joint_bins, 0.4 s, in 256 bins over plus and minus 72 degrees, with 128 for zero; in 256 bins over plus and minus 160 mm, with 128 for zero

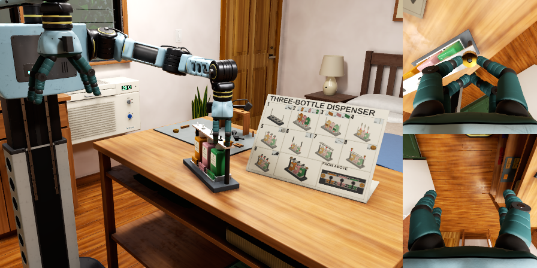R joints 115 21 -101 65 -69 98 133, 555 -126 383, 0 0 -100, 0 100 0, 112, tips 19 -66 131, 19 66 131, -19 66 131, -19 -66 131. L joints 70 45 -66 65 -107 93 -30, 576 351 168, 0 1 -100, 69 -72 0, 19, tips 19 17 130, 19 -18 131, -19 -6 127, -19 6 127. Torso joints 797. Base. Camera 1352 -445 548, -70 64 -31, 67 74 1

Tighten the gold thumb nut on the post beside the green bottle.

128 128 128 128 128 128 128 255 128 128 128 128 128 128 128 128 128 128 128 128 131 131 124 126 131 126 41 11 128 128 128 128 128 128 128 128 128 128 128 128 128 128 128 128
